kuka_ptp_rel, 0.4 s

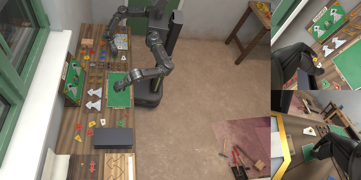R joints 82 5 -102 80 120 -59 -72, 389 124 20, 0 0 -100, -71 71 0, 1, tips 13 29 105, 13 48 106, 6 37 61, -9 34 54, -18 33 49. L joints 86 115 -68 79 104 -74 -26, 274 692 252, 0 0 -100, -99 -17 0, 29, tips 13 -8 104, 13 -61 106, 5 -37 62, -8 -34 56, -18 -33 50. Torso joints 663. Base. Camera 205 1384 1251, -4 -58 -81, -99 -10 11

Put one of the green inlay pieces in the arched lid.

R: PTP_REL {A1 0.01, A2 0.02, A3 -0.01, A4 0.05, A5 -0.01, A6 0.02, A7 0.03}
R: GRIP(0.0)
R: SET_thumb({thumb_x 0.0, thumb_y 3.0, thumb_z -0.3})
R: SET_index({index_x 0.8, index_y -2.7, index_z 0.5})
R: SET_middle({middle_x 0.0, middle_y 0.1, middle_z -2.8})
R: SET_ring({ring_x 0.1, ring_y -0.2, ring_z -1.4})
R: SET_little({little_x -0.5, little_y 0.1, little_z -1.3})
L: GRIP(11.6)
L: SET_thumb({thumb_x 0.1, thumb_y -7.3, thumb_z 0.1})
L: SET_index({index_x 0.1, index_y 3.4, index_z -0.4})
